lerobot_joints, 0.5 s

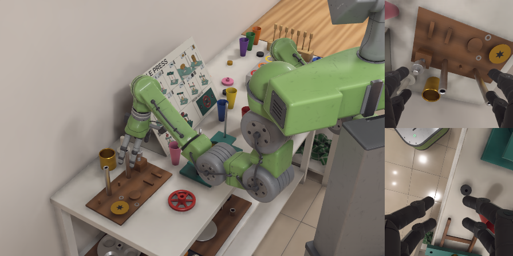R joints -15 2 71 40 61 -148 19, 539 -75 150, 0 1 -100, 56 83 1, 39, tips 18 -28 146, 18 28 146, -18 28 147, -18 -27 147. L joints 30 -4 63 61 119 142 58, 488 454 153, 12 17 -98, -82 58 0, 114, tips 19 65 147, 18 -65 147, -18 -66 147, -18 66 147. Torso joints 711. Base. Camera -742 686 1216, 74 -26 -62, -32 -95 1
{"right_j1.pos": -14.7, "right_j2.pos": 2.3, "right_j3.pos": 71.2, "right_j4.pos": 39.6, "right_j5.pos": 60.9, "right_j6.pos": -148.4, "right_j7.pos": 19.1, "right_grip.pos": 31, "right_thumb_x.pos": 18.4, "right_thumb_y.pos": -28.0, "right_thumb_z.pos": 146.5, "right_index_x.pos": 18.4, "right_index_y.pos": 27.5, "right_index_z.pos": 146.4, "right_middle_x.pos": -18.4, "right_middle_y.pos": 27.6, "right_middle_z.pos": 146.8, "right_ring_x.pos": -18.4, "right_ring_y.pos": -27.4, "right_ring_z.pos": 147.0, "left_j1.pos": 29.6, "left_j2.pos": -3.8, "left_j3.pos": 63.3, "left_j4.pos": 61.3, "left_j5.pos": 119.4, "left_j6.pos": 141.8, "left_j7.pos": 57.5, "left_grip.pos": 90, "left_thumb_x.pos": 18.7, "left_thumb_y.pos": 64.6, "left_thumb_z.pos": 147.1, "left_index_x.pos": 18.4, "left_index_y.pos": -65.3, "left_index_z.pos": 146.9, "left_middle_x.pos": -18.4, "left_middle_y.pos": -65.6, "left_middle_z.pos": 147.0, "left_ring_x.pos": -18.4, "left_ring_y.pos": 66.2, "left_ring_z.pos": 147.1, "t1.pos": 710.7, "forward.pos": 0.0, "left.pos": 0.0, "turn_left.pos": 0.0}

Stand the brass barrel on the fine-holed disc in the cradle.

{"right_j1.pos": -14.7, "right_j2.pos": 2.2, "right_j3.pos": 71.4, "right_j4.pos": 39.6, "right_j5.pos": 61.0, "right_j6.pos": -148.4, "right_j7.pos": 19.2, "right_grip.pos": 31, "right_thumb_x.pos": 18.4, "right_thumb_y.pos": -27.6, "right_thumb_z.pos": 146.9, "right_index_x.pos": 18.4, "right_index_y.pos": 28.0, "right_index_z.pos": 146.8, "right_middle_x.pos": -18.4, "right_middle_y.pos": 27.9, "right_middle_z.pos": 147.0, "right_ring_x.pos": -18.4, "right_ring_y.pos": -27.7, "right_ring_z.pos": 147.1, "left_j1.pos": 30.8, "left_j2.pos": 19.5, "left_j3.pos": 44.4, "left_j4.pos": 50.1, "left_j5.pos": 128.7, "left_j6.pos": 129.0, "left_j7.pos": 66.3, "left_grip.pos": 65, "left_thumb_x.pos": 18.7, "left_thumb_y.pos": 51.6, "left_thumb_z.pos": 147.2, "left_index_x.pos": 18.4, "left_index_y.pos": -44.2, "left_index_z.pos": 146.9, "left_middle_x.pos": -18.4, "left_middle_y.pos": -44.5, "left_middle_z.pos": 147.0, "left_ring_x.pos": -18.4, "left_ring_y.pos": 44.9, "left_ring_z.pos": 147.0, "t1.pos": 710.7, "forward.pos": 0.0, "left.pos": -0.1, "turn_left.pos": 0.0}
